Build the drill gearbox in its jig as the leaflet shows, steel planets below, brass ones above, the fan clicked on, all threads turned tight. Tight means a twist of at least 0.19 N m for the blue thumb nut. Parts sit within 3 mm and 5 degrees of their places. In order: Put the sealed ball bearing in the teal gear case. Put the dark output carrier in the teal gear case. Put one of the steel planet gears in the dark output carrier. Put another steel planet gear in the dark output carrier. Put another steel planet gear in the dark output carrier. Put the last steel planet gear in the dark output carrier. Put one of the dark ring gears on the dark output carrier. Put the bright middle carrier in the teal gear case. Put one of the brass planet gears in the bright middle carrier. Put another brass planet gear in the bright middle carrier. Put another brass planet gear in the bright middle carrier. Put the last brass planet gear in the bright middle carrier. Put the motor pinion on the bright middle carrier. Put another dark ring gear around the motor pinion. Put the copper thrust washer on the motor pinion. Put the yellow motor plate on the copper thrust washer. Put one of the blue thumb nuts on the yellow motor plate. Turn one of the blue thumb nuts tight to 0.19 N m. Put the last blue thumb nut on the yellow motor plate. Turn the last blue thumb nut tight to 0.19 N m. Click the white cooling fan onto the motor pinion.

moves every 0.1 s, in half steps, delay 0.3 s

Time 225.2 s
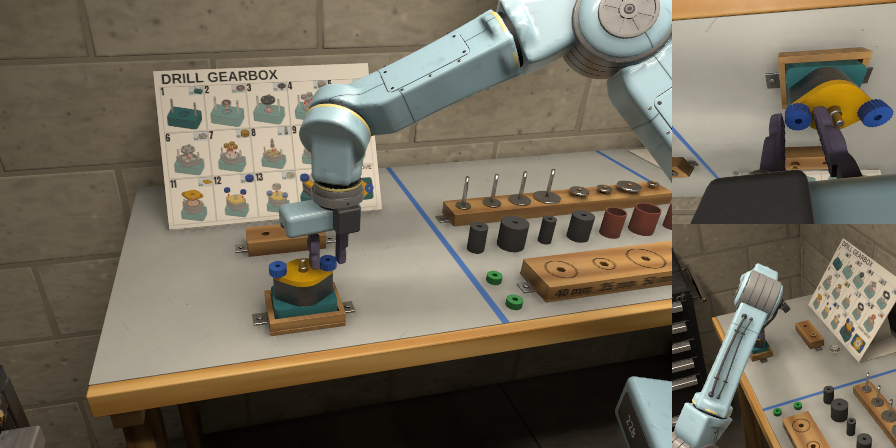C530 R499604403500600501407500462025e574523399

hold
hold
hold
hold
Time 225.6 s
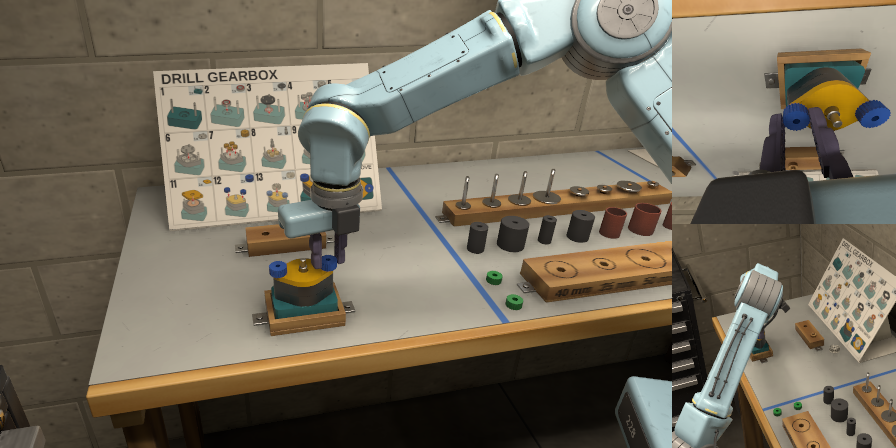C530 R499604403500600500408500462024e574523399

R502500496500544500500
R501500490500588500500
R499500488500604500500e494490475
R497500490500606500500
R495500490500604500500
R495500492500604500500
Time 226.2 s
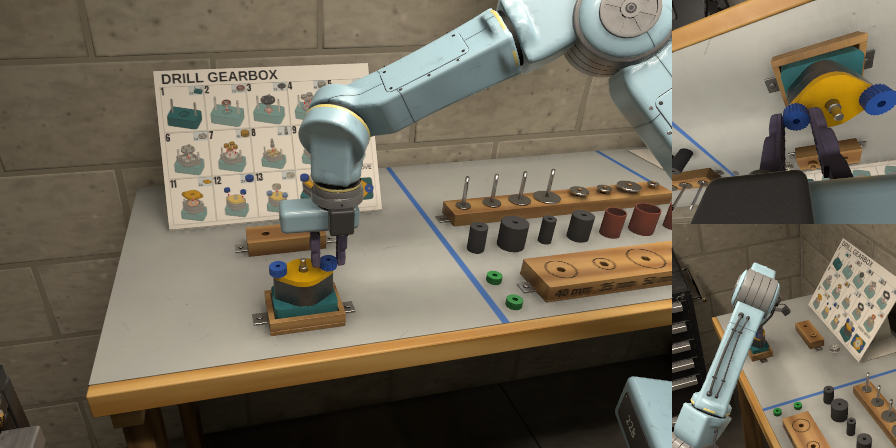C530 R499604402500600500400500494024e573522397

R493500491500604500500
R490500493500608498500
R488500495500608498500
R488500499500610500500
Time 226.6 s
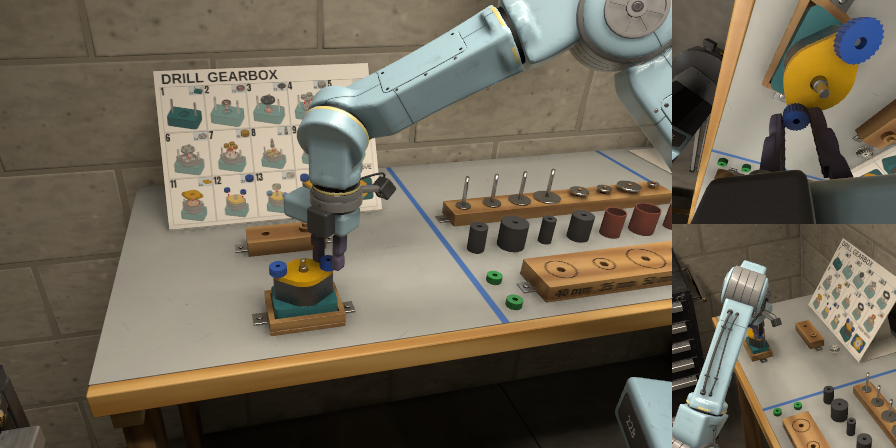C530 R498604400500600500426500567024e571520391

R488500501500608500500e485500479
R488500503500610500500e485502479
R490500505500610500500e484504475
R489500507500610500500e484504475
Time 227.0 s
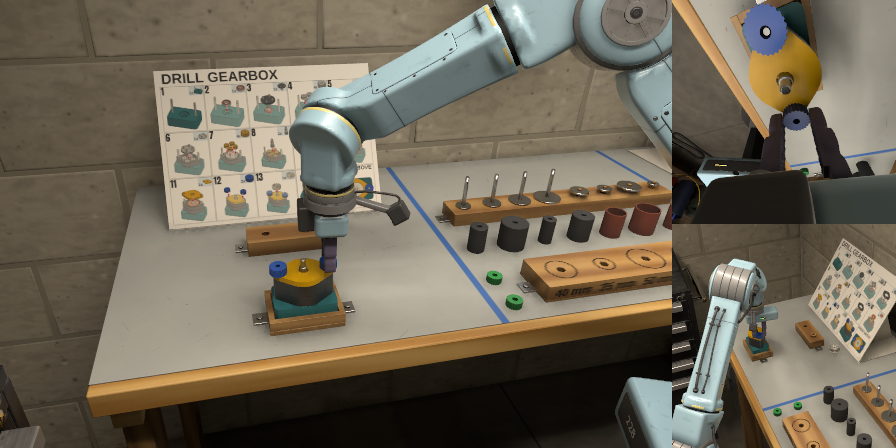C530 R496604399500600500499500600024e568519384

R491500509500612500500e484504475
R493500512500616500500e484504475
R497500512500616500500e486504475
R499500512500614500500e486504475
